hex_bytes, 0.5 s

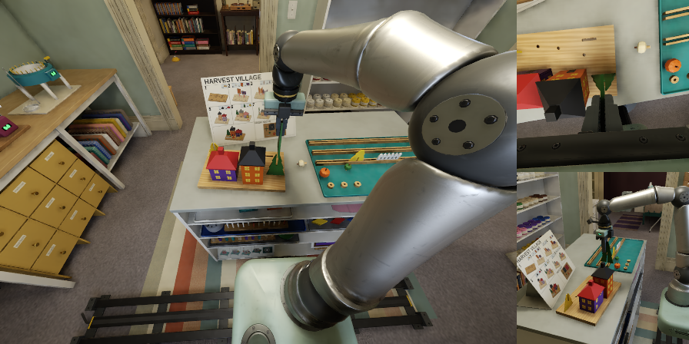R 72 359 456, 0 100 0, 100 0 -6, 5. Base. Head -2 51. Camera 590, 0 78 62, 100 0 0

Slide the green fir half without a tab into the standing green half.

7F4800870800800800FFF7FF804800800800
